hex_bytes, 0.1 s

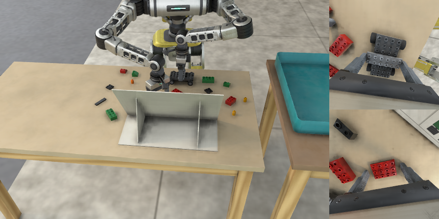R -57 934 1164, -1 100 0, -79 0 -61, 88. L 65 900 1338, 0 100 0, 15 0 99, 95. Base. Camera 948, -2 65 76, 100 3 0

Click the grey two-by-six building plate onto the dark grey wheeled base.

8008008008008008003338008008008008008003AC800800800
